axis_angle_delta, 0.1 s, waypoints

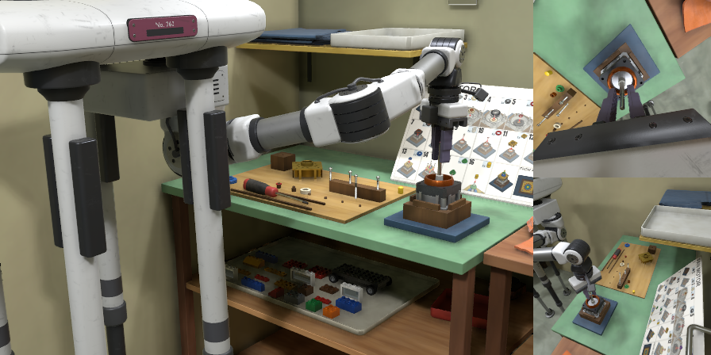R 666 -329 943, -1 0 -100, -48 -88 0, 19. Base. Camera -696 -983 1309, 73 62 -27, 64 -77 -2

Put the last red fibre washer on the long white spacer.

position: 0.0 0.3 3.2
base: 0.0 0.1 0.0
